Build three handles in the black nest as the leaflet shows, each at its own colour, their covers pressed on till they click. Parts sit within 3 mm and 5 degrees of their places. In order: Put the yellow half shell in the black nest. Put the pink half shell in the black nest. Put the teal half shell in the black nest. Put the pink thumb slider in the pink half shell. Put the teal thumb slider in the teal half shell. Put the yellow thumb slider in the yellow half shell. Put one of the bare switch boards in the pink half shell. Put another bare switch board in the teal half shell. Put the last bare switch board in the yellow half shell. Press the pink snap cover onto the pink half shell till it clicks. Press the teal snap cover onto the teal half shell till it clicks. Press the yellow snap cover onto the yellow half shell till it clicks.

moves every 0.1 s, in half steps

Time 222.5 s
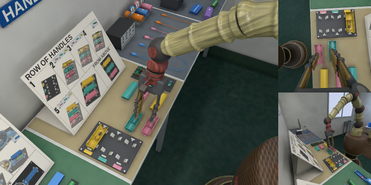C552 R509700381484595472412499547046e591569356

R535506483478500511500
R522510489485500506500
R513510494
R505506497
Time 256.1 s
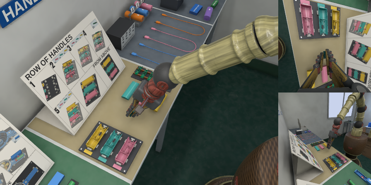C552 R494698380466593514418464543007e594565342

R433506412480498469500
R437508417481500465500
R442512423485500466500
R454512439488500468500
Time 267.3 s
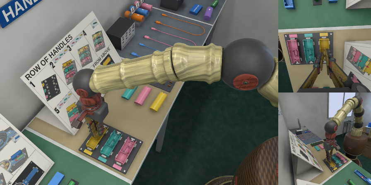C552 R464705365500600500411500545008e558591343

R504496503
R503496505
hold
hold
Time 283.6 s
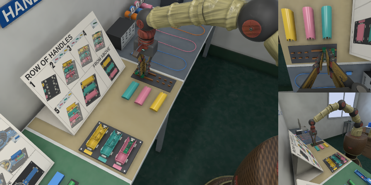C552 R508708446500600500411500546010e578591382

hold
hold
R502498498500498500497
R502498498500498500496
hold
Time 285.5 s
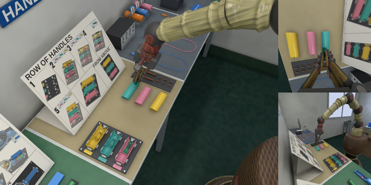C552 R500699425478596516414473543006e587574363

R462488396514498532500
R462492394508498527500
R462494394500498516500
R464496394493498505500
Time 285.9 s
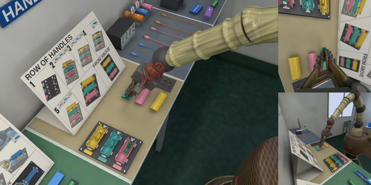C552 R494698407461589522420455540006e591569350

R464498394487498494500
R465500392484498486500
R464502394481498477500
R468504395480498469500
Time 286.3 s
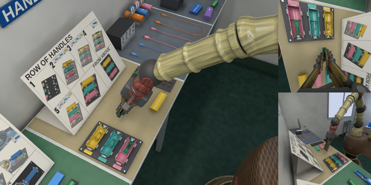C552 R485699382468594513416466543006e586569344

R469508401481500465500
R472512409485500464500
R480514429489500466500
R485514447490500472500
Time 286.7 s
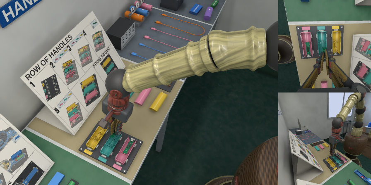C552 R479702363492600503411492545006e572577340

R494514471494500483500
R500512488497500494500
R502506498
hold
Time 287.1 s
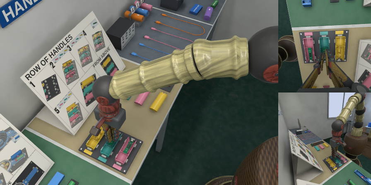C552 R478704359500600500411500546006e567581339

hold
hold
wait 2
R503496505
hold
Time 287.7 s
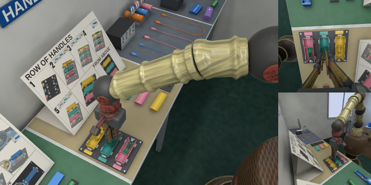C552 R478705359500600500411500546006e567581340

R504498503
hold
hold
hold
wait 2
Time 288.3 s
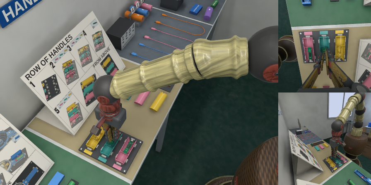C552 R478705360500600500411500546006e567581340

R502502500
R502508500500498500504
hold
hold
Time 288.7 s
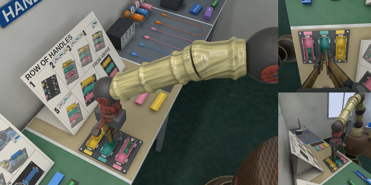C552 R478706360500600500411500545006e566582340

R502496500
hold
hold
hold
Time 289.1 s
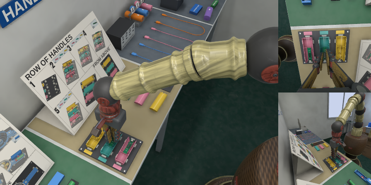C552 R478706359500600500411500545010e567581340

hold
hold
R502484502
R503472506500500502500
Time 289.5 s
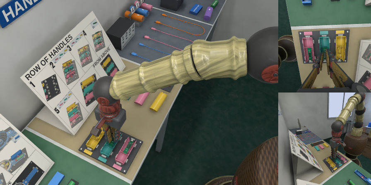C552 R478706360500600500411500545010e567581340

R507462525502500512500
R515464549505502521500
R521466580508502529500
R526474601511500534500
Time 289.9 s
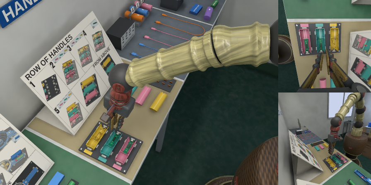C552 R481698371484599504412484545010e576574342

R527480611515500536500
R529484613517502535500
R529488613520502529500
R529492613519502523500
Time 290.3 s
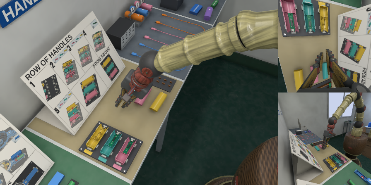C552 R486696392464592514418462543010e588569347

R529496613514502512500
R530496615508504499500
R533500614502504486500
R533502614497504479500
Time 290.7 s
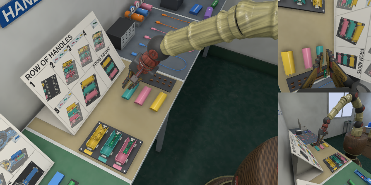C552 R492696418465591520419459542010e589571356

R533504612490502472500
R535504612484502468500
R534508606483502465500
R531512597480502467500
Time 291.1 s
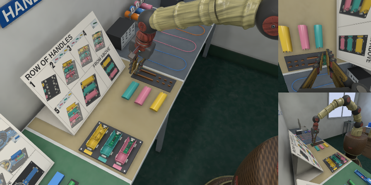C552 R498698438483598511413480546010e582581372

R524514576482502473500
R518514557485502478500
R512514530492500487500
R507512511
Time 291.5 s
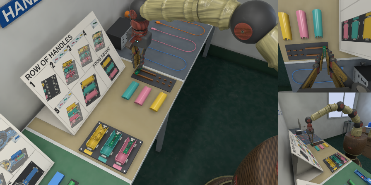C552 R501702451500600499412500548010e575595384

hold
R503498496
hold
hold
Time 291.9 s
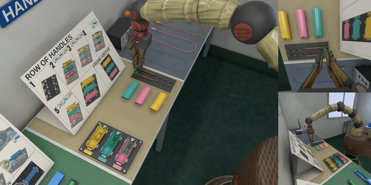C552 R502703451499600499412500548010e575596385

hold
hold
R501496494
hold
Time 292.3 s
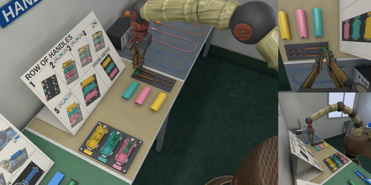C552 R501703451499600500412500548010e575596385

R501496496
hold
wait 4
R502508498
R502522498500498500500
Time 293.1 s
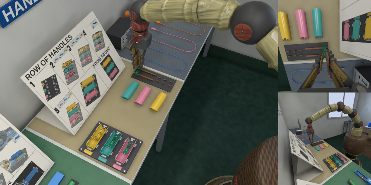C552 R501703451499600500412499548010e575596385

R502528498
R502522498
hold
R503500496
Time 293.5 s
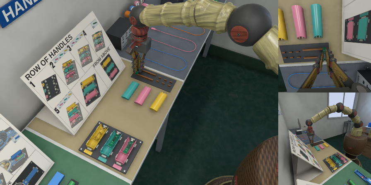C552 R501709451500600499412500547010e574598385

hold
R501498496500500500497
R500496498
R502496498500500500496
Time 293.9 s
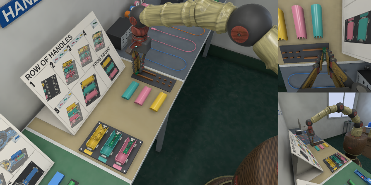C552 R501709451499600499412500547010e574598385

hold
hold
hold
hold
hold
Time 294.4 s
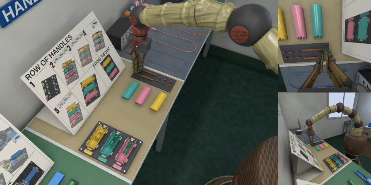C552 R501709451500600499412500547006e574598386

hold
hold
R501484494
R497470490502500500500
R486460468509500509500
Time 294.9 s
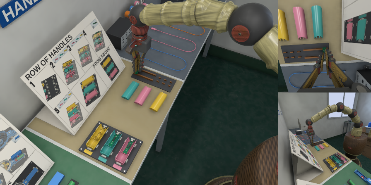C552 R501707451500600499412500547006e574597385

R475464444514500516500
R467466419519500525500
R459472405520498529500
R454480399520498533500
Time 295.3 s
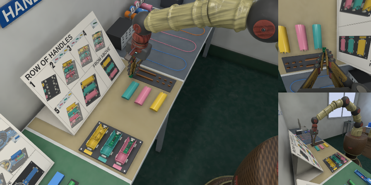C552 R494700436484598512413480546006e580583371

R454486399517498535500
R454488397513498534500
R454490397508498529500
R454492397501498518500
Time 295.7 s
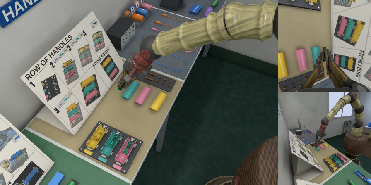C552 R485698415462590521420456541006e585574357

R456496397493498505500
R456498395489498492500
R456500395484498484500
R458502395481498475500
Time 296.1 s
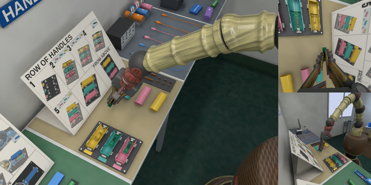C552 R475698394464592516419461543006e580574349

R460506397480498469500
R461508404483498465500
R466512412485498464500
R473514430486498468500
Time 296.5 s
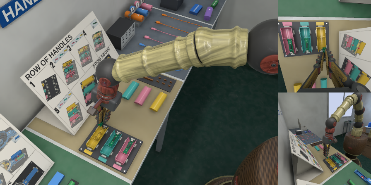C552 R467700374487599504412486545006e567583345

R481516447490500472500
R492514471494500485500
R498512488
R502504498
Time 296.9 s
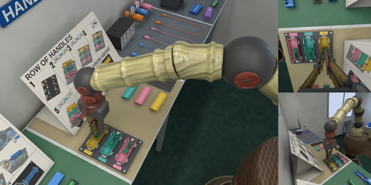C552 R464704366500600500411500545006e558590343

hold
hold
hold
hold
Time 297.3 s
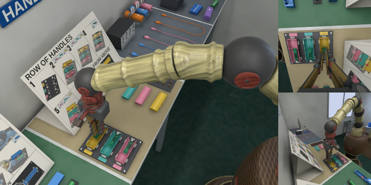C552 R464704366500600500411500545006e558590343

R503498505
hold
hold
hold
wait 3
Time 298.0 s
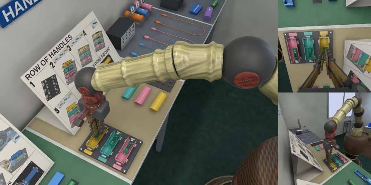C552 R464705367499600500411500545006e558590344

R504504503
R504510503500500500504
hold
R502500500
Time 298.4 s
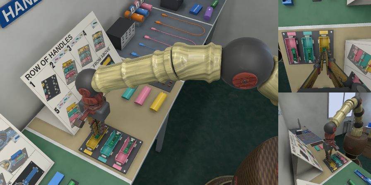C552 R464707367500600500411500545006e558591344

hold
hold
hold
hold
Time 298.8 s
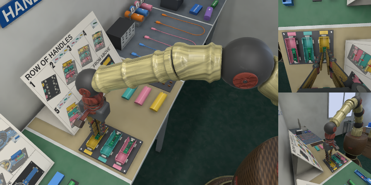C552 R464706367500600500411500545010e558591344

hold
hold
hold
R504484501
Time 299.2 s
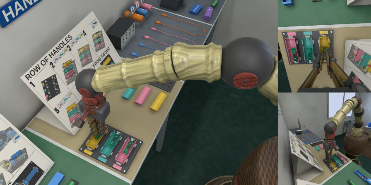C552 R464706367500600500411500545010e558591344

R505472505500500502536
R514464516503500510500
R528466532505500519500
R547470553510500530500
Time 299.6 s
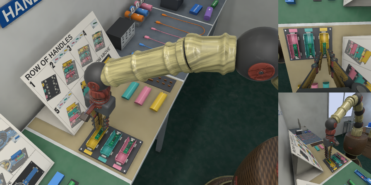C552 R468700371490600502411490545020e564585344

R563474571511500534500
R572482581514502532500
R573488585515502526500
R573496583511502512500
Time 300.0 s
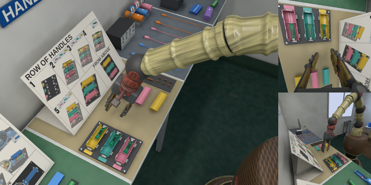C552 R482697388470595512416468544046e582572346

R573498583504502499500
R573500583500502486500
R576504581495502477500
R570506576490502470500
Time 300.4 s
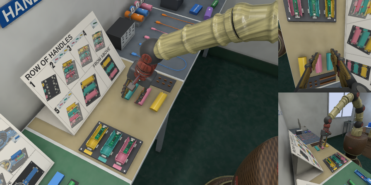C552 R497698404479597510414477545046e587571353

R565510568486502468500
R553514554486502470500
R541516538485502474500
R523514521492502483500
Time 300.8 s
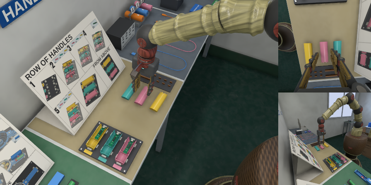C552 R506702415498600500412499548046e583577363

R511512508
hold
R503500496
hold
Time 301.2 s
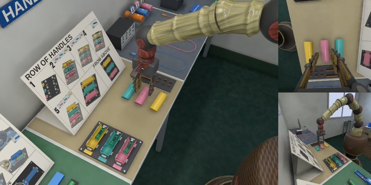C552 R507704415500600500412500548046e582578365

hold
hold
hold
R501494494
hold
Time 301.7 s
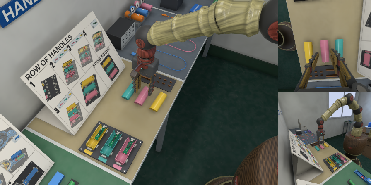C552 R507704415500600500412500548046e581578365

hold
hold
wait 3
R500512498500496500500
R498528500498494500500
